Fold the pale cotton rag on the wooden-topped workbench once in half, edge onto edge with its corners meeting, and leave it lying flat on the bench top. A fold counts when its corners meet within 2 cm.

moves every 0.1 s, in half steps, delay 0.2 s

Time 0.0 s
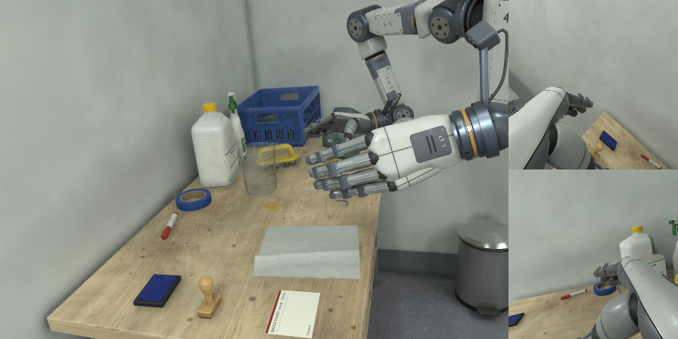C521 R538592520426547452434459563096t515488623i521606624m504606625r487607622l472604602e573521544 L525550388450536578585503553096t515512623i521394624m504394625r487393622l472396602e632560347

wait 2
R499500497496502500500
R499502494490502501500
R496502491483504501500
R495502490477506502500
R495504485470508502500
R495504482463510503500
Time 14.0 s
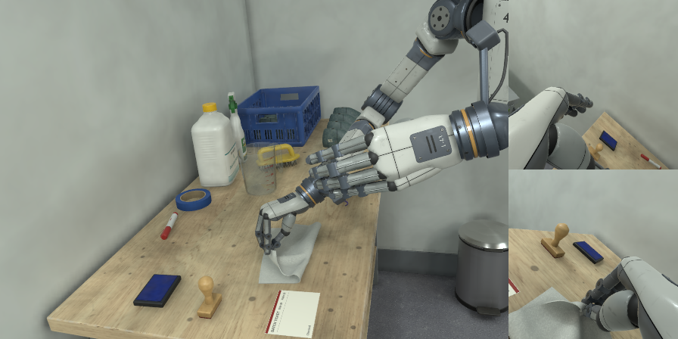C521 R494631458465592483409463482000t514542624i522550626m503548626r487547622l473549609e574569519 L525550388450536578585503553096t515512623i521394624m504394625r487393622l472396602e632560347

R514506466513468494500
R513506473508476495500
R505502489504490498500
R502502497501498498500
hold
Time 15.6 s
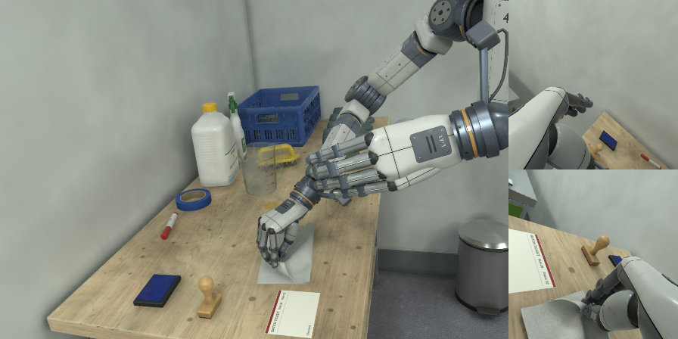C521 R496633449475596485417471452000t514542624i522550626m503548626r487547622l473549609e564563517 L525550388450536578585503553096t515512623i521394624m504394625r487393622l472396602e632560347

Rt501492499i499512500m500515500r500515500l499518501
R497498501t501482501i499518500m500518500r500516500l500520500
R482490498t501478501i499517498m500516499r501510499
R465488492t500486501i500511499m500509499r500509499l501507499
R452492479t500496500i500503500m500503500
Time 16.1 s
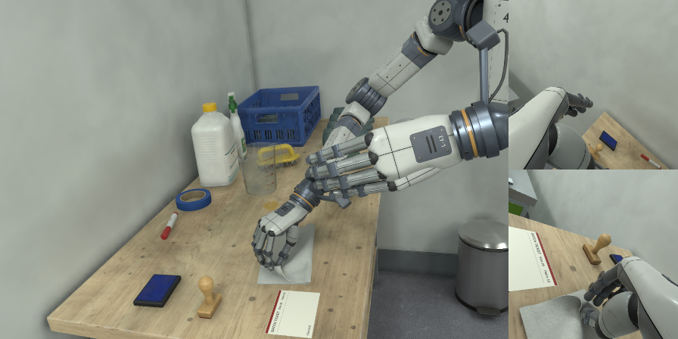C521 R496634449475596485417471452017t515532624i521564626m504564626r487563622l471567610e565564517 L525550388450536578585503553096t515512623i521394624m504394625r487393622l472396602e632560347

R451500469
R458506469
R468510472
R481512485
R493512496
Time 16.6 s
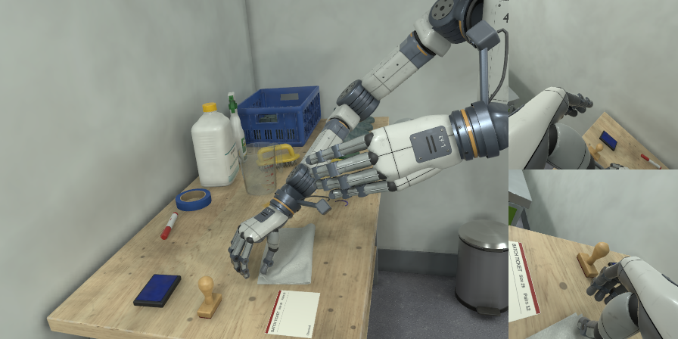C521 R484634443475596485417471452031t515524624i521570625m504569625r487570621l472572609e557563507 L525550388450536578585503553096t515512623i521394624m504394625r487393622l472396602e631560347

R500508500
R500504500
hold
hold
R500484500t500494500i500506500m500506500r500506500l500507500
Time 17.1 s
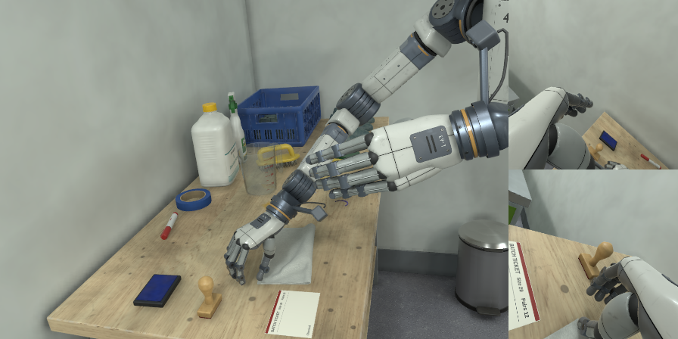C521 R482636442475596485417471452030t515524624i521570625m504569625r487570621l472572609e556564503 L525550388450536578585503553096t515512623i521394624m504394625r487393622l472396602e631560347

R502466501t500493500i500507500m500508500r500507500l500508500e491478522
R502442501497500505500e494472536
R507426500495500508500
R523422498491502511500
R541422495486506510500
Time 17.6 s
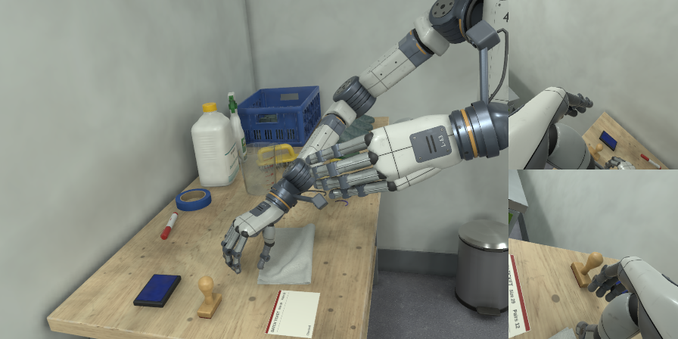C521 R483627442473595483418468453044t515518624i521576625m504577625r487577621l472579609e555561507 L525550388450536578585503553096t515512623i521394624m504394625r487393622l472396602e632560347

R562436492481508507500
R580450489479510508500
R587464489478512505500e551520535
R590474488476512504500e553520529
R593482488475510503500
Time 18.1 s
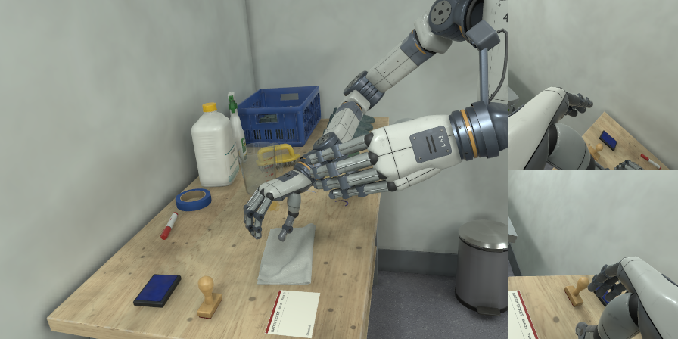C521 R498609439463589472418455465045t515517624i521577625m504577625r487577621l472579609e564561520 L525550388450536578585503553096t515512623i521394624m504394625r487393622l472396602e632560347

R593488488476510501500
R586490488478510501500
R573492489481508500500
R544498494488506500500
R514500497496502500500
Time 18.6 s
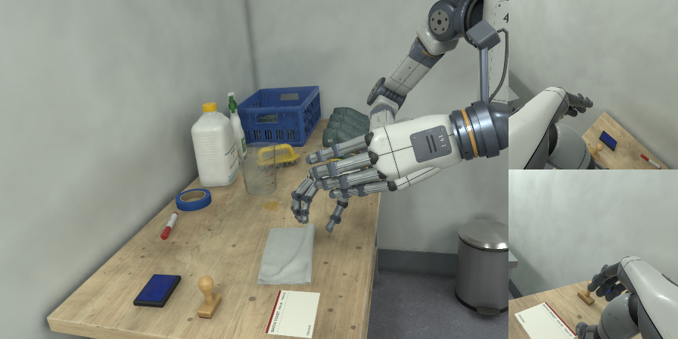C521 R521603436458580457416448484045t515517624i521577625m504577625r487577621l472579609e580567526 L525550388450536578585503553096t515512623i521394624m504394625r487393622l472396602e631560346

hold
hold
hold
hold
hold
hold
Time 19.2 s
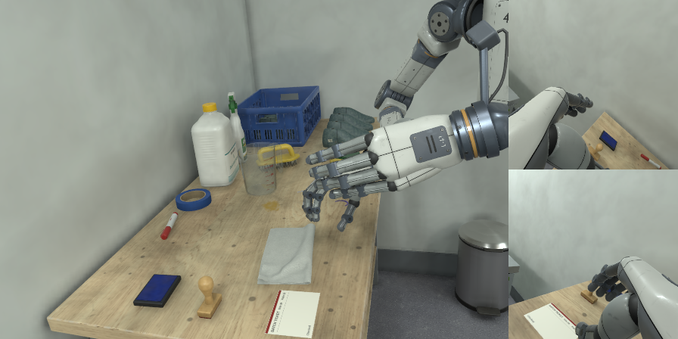C521 R525603435457579455416447488045t515517624i521577625m504577625r487577621l472579609e585569526 L525550388450536578585503553096t515512623i521394624m504394625r487393622l472396602e631560346

hold
hold
hold
hold
hold
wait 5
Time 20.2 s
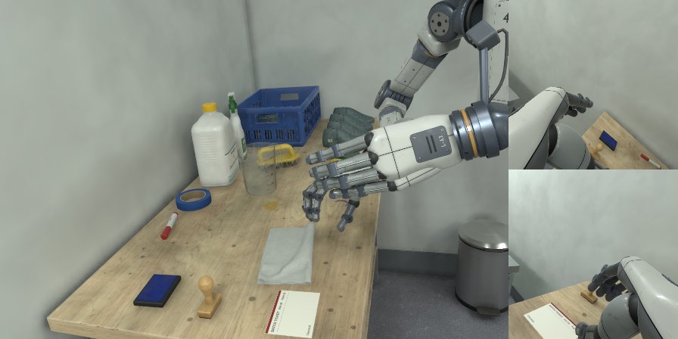C521 R525603435457579455416447487045t515517624i521577625m504577625r487577621l472579609e585569526 L525550388450536578585503553096t515512623i521394624m504394625r487393622l472396602e631560346

hold
hold
hold
hold
hold
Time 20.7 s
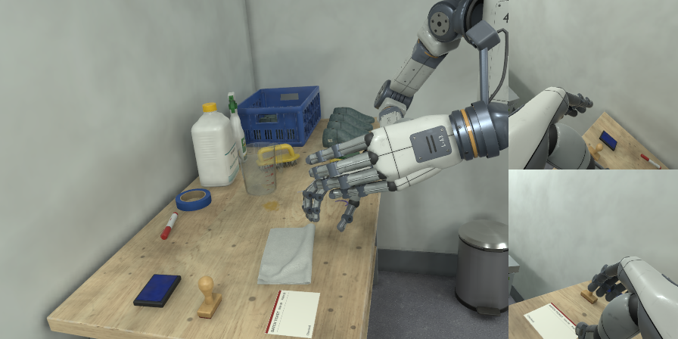C521 R525603435457579455416447487045t515517624i521577625m504577625r487577621l472579609e585569526 L525550388450536578585503553096t515512623i521394624m504394625r487393622l472396602e631560346

done
